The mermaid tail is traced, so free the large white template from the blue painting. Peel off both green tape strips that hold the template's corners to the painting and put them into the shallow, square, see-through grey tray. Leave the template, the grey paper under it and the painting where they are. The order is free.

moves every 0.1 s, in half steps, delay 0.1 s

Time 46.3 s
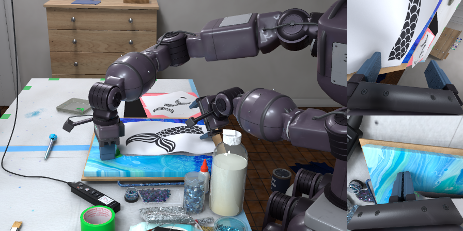C523 R461641505500600500466500594002e506580578 L528631548459564565466423555093e603593453

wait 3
R501512504
R503502505
R504492506 L498506499
R503482505
R499472502
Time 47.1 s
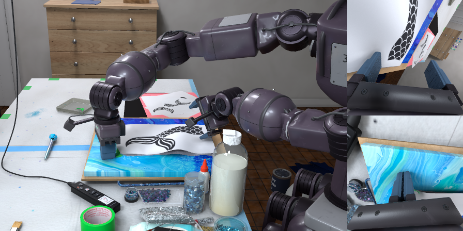C523 R462640506500600500466500594002e506579579 L528631548459565565466424555093e602593453

R494472498
R485476495500502500500
R477482492500506500500
R472488490501512498500
R470494490500516500500
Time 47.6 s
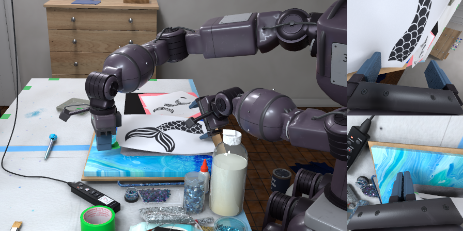C523 R459633505500600500468500595002e505576578 L528631548459564565466424555093e603593453

R467496491502516501500
R469496492502516501500
R469496492500516500500
R472498490500516500500
R469496492500516500500
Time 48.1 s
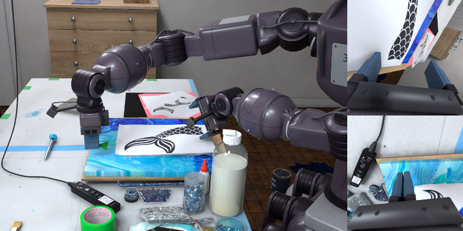C523 R450631503500600500484500599002e504577570 L528631548459564565466424555093e603593453

R472496490500516500500
R482498496
hold
hold
hold
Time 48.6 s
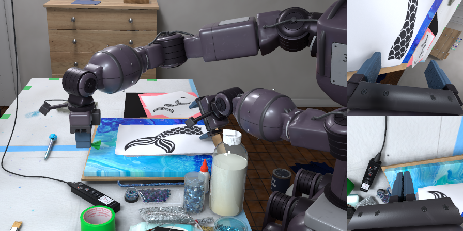C523 R446630502500600500491500600002e504578566 L528631548459564565466424555093e603593453

hold
hold
R499504497
hold
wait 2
R494502517501502503500 L500488500
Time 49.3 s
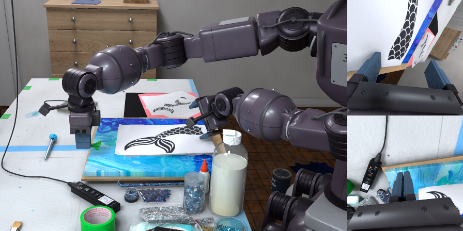C523 R446631501500600500491500600002e504578566 L528631548459564565466424555093e603593453

R488502536501504504500 L501468498
R480500559501506509500e504480546 L506452494
R478498573501506511500 L516450484
R474500584502508513500 L530446468
R469502593501508515500 L542442457
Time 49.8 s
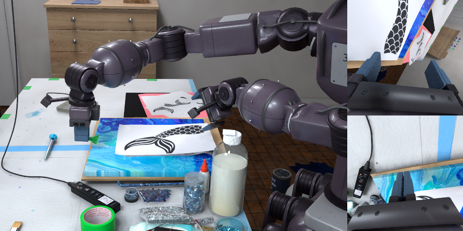C523 R441631516492600501496499600002e505574577 L531620545459564565466423555094e603588446

R467500599501508515500 L546444452
R468498601501508515500 L544448456
R469498599501510515500 L536456463
R469500599501510515500 L527468471
R466500600501510515500 L514482484
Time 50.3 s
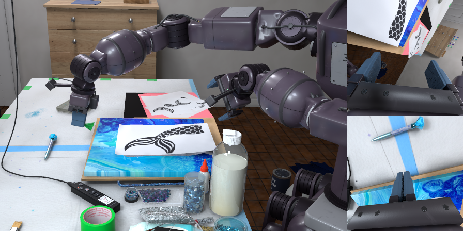C523 R433630541479598503504498600002e509566593 L541607535459564565466423554094e607583432

R466498600501508515500
R468498601503508516500e515462537 L500500500
R469498599503510516500
R469498599501510515500
R468498601501510515500
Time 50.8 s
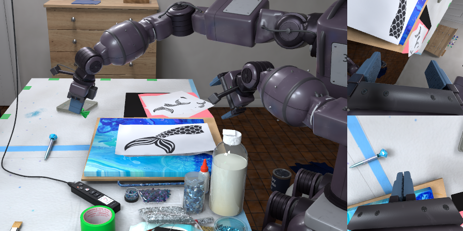C523 R425629567466594507512497599002e513558602 L541606534459564565466423554094e608582431

R468498601501508517500
R467498599501508517500
R468498601503510516500
R468498601503510516500
R469498599501508515500
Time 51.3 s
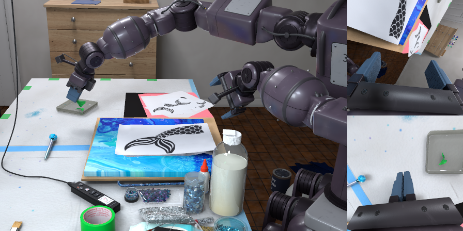C523 R416629593454588511520498598002e516556607 L541607534459564565466423554094e608582431

R470500595501508515500
R473504588502508513500
R474510576502506511500
R480520561502504507500
R483530549501504504500
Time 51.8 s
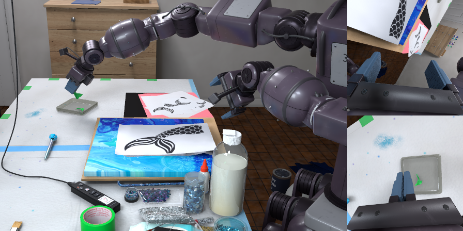C523 R410630614446583515525500597002e517564608 L541607534459564565466423554094e608582431

R487534540
R489532532
R494522517
hold
hold
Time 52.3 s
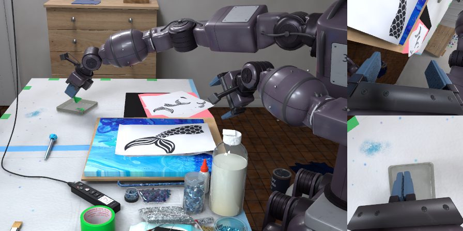C523 R407637621445582515527500596002e515573604 L541607534459564565466423554094e607582431

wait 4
R500498500
hold
hold
hold
R497520508
R494538513
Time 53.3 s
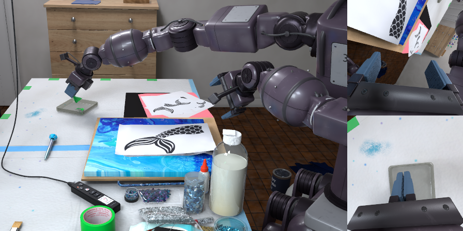C523 R407637621445582515527500596002e515574603 L541607534459564565466423554094e608582431

R493546508499500502500
R492536506
R496522505e479528432
R500514500e479516436
R500506500e489506463
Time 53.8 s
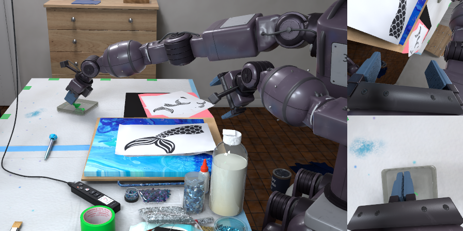C523 R406645623444582515526501596002e511583591 L541606534459564565466423554094e607582431

Re494502485
hold
hold
R499504502502500501500e514498534
R504510499501500503500e524494565
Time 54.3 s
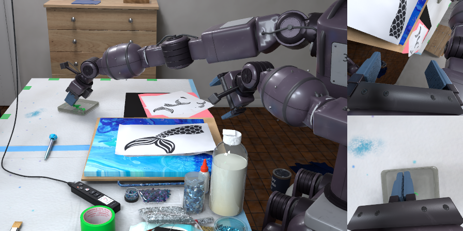C523 R406646623444582515527500596002e511584588 L541607534459564565466423554094e607582431

R511518498501500503500e526494566
R510514495501500504500e519496542
R507510498e512500521
hold
hold
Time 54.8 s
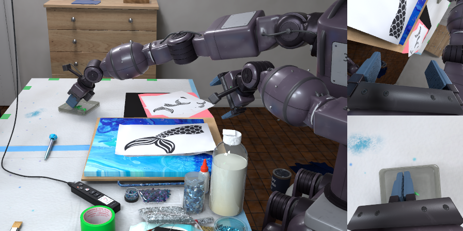C523 R408648622442580516527500596002e515583598 L542606534459564565466423554094e608582432

hold
R502508501500500500530
hold
hold
hold
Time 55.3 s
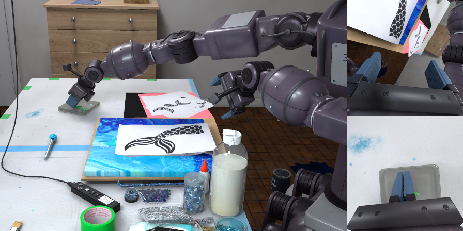C523 R408648622442579516527500596002e515583599 L542607534459564565466423554094e608582432

hold
hold
hold
hold
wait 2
R499506496487498502525
